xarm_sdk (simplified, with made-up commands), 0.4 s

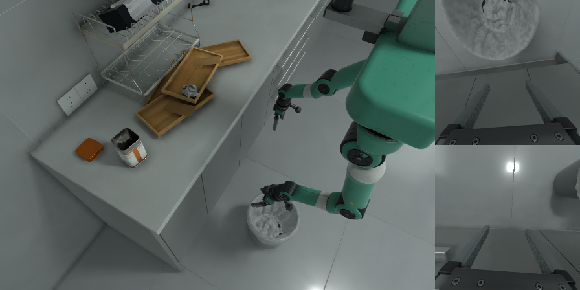R 358 -244 435, 0 0 -100, 0 100 0, 80. L 238 200 437, 48 0 -88, 0 100 0, 80. Base. Camera 77 720 1672, 33 -45 -83, -83 -55 -3
right.set_servo_cartesian([357.5, -244.4, 435.2, -180.0, 0.0, -180.0])
right.set_gripper_position(850)
left.set_servo_cartesian([238.1, 199.5, 437.2, 180.0, 28.6, -180.0])
left.set_gripper_position(850)
base.move(0.0, 0.0, 0.0)

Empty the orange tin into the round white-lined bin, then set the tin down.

right.set_servo_cartesian([357.2, -244.5, 434.8, -180.0, 0.0, -180.0])
left.set_servo_cartesian([255.0, 205.4, 450.9, 179.9, 33.3, -178.6])
base.move(0.0, 0.1, 0.0)
